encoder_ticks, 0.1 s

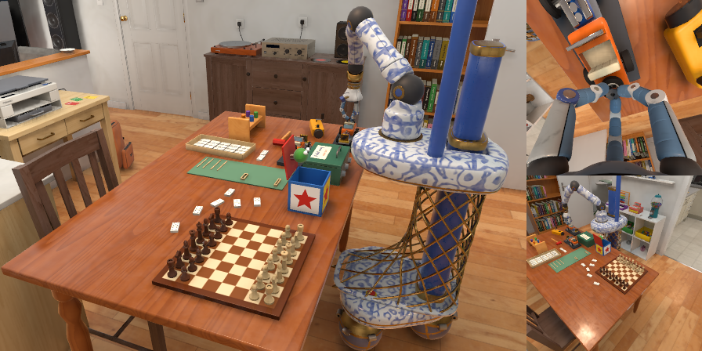R joints 32 46 -35 105 38 41 -35, 300 -397 104, 0 -1 -100, 60 -80 1, 15, tips 0 -18 146, 11 8 145, -12 9 147. Torso joints 556. Base. Camera 58 1514 760, 30 -84 -46, -94 -34 0
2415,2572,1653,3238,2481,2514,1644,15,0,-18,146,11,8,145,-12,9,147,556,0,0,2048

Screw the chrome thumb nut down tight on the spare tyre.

2367,2597,1587,3242,2546,2542,1912,0,0,-7,141,0,0,138,4,-3,136,556,0,0,2048
